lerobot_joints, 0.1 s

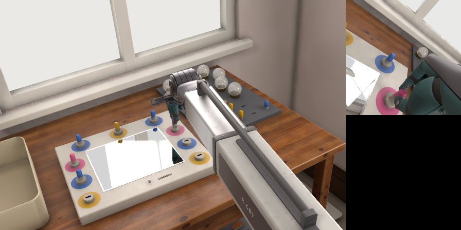R joints 33 93 179 -3 -51 5, 713 -420 864, 6 -4 -100, 80 -59 7, 0, tips 15 39 121, 16 65 122, 7 32 70, -8 28 64, -17 31 57. Torso joints 526. Base. Camera -5 374 1566, 57 -62 -54, -78 -62 -10
{"j1.pos": 32.9, "j2.pos": 92.6, "j3.pos": 179.5, "j4.pos": -2.9, "j5.pos": -51.4, "j6.pos": 4.7, "grip.pos": 0, "thumb_x.pos": 15.1, "thumb_y.pos": 39.3, "thumb_z.pos": 121.3, "index_x.pos": 15.7, "index_y.pos": 64.6, "index_z.pos": 122.5, "middle_x.pos": 7.3, "middle_y.pos": 32.2, "middle_z.pos": 70.5, "ring_x.pos": -8.0, "ring_y.pos": 28.2, "ring_z.pos": 64.4, "little_x.pos": -17.1, "little_y.pos": 31.4, "little_z.pos": 56.5, "t1.pos": 525.9, "forward.pos": 0.0, "left.pos": 0.0, "turn_left.pos": 0.0}

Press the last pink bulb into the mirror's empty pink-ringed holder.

{"j1.pos": 33.0, "j2.pos": 92.3, "j3.pos": 180.0, "j4.pos": -2.9, "j5.pos": -51.2, "j6.pos": 4.7, "grip.pos": 0, "thumb_x.pos": 17.2, "thumb_y.pos": 52.5, "thumb_z.pos": 116.2, "index_x.pos": 17.5, "index_y.pos": 52.0, "index_z.pos": 119.5, "middle_x.pos": 7.2, "middle_y.pos": 32.1, "middle_z.pos": 70.2, "ring_x.pos": -8.2, "ring_y.pos": 28.3, "ring_z.pos": 62.9, "little_x.pos": -16.6, "little_y.pos": 31.1, "little_z.pos": 57.7, "t1.pos": 525.9, "forward.pos": 0.0, "left.pos": 0.0, "turn_left.pos": 0.0}
